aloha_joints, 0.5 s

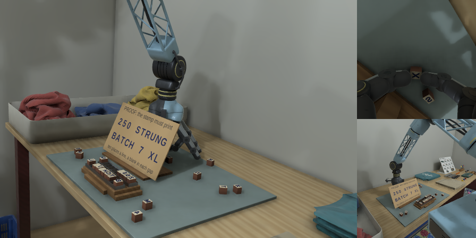R joints 5 52 23 97 -27 36 62, 744 182 30, 0 0 -100, 87 -49 0, 13, tips 0 -20 158, 30 115 165, 0 16 160, -30 115 165. Torso joints 514. Base. Camera 288 -922 443, 40 88 -25, 92 -39 8
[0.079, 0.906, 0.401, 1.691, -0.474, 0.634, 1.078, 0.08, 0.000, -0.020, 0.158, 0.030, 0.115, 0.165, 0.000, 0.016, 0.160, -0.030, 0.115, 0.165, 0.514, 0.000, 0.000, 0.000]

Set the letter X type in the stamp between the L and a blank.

[0.095, 0.892, 0.426, 1.674, -0.480, 0.671, 1.009, 0.00, 0.000, -0.017, 0.156, 0.030, 0.106, 0.170, 0.000, 0.012, 0.158, -0.030, 0.106, 0.170, 0.514, 0.000, 0.000, 0.000]
